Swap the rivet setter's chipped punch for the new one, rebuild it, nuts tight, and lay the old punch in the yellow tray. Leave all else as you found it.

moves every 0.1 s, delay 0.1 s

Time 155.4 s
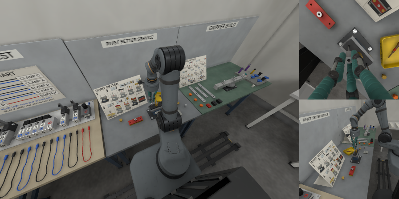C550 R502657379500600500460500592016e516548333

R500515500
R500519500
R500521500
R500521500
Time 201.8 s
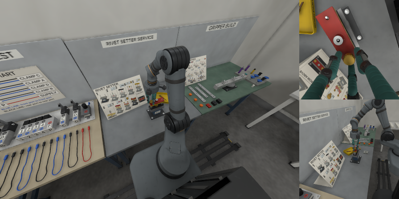C550 R503661379500600500571500429035e521550336

R500500500500479500500
R500500500500495500500
hold
hold
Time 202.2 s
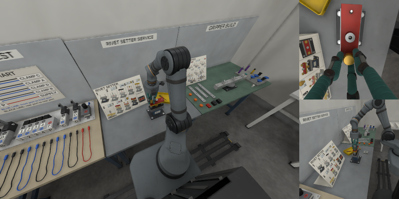C550 R503661379500600500593500464027e522550336

hold
hold
hold
hold
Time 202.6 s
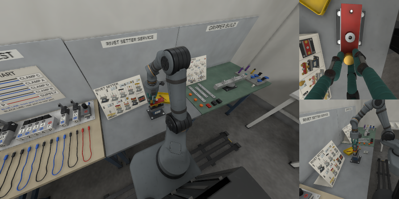C550 R503661379500600500593500464025e522550336

hold
R500500500500525500500
R500500500500550500500
R500500500500558501500
R500500500500558501500
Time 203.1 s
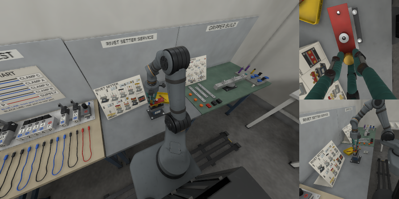C550 R503661379500600500573500432025e521550336

R500500500500558501500
R500500500500559501500
R500500500500558501500
R500500500500558501500
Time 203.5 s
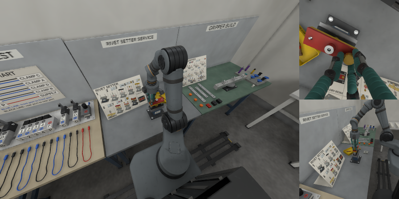C550 R503661379500600500505500400025e519549336

R500500500500559501500
R500500500500559501500
R500500500500558501500e499499499
R500500500500558501500
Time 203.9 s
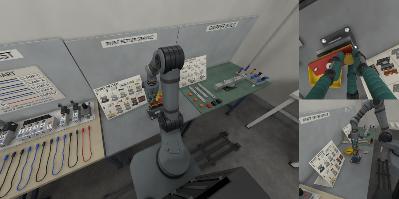C550 R503661379501600500418500442025e516549336

R500500500500559501500
R500500500501559501500
R500500500501558501500
R500500500500558501500
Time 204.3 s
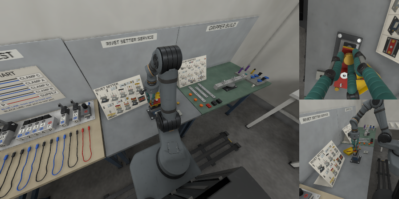C550 R503661379500600500404500528025e514549335

R501500500500558501500
R501500500500559500500
R501500500500559500500
R501500500500558500500
